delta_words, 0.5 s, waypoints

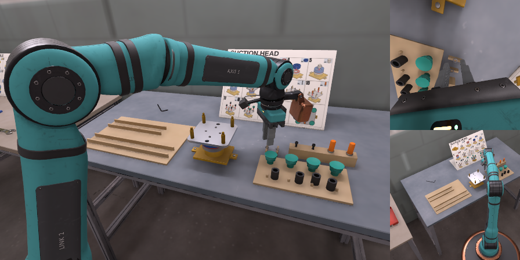R 211 444 661, 0 100 0, -13 0 99, 26. Camera 1315, -4 51 86, 100 8 0

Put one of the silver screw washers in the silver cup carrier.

R left 1 down 24 away 1
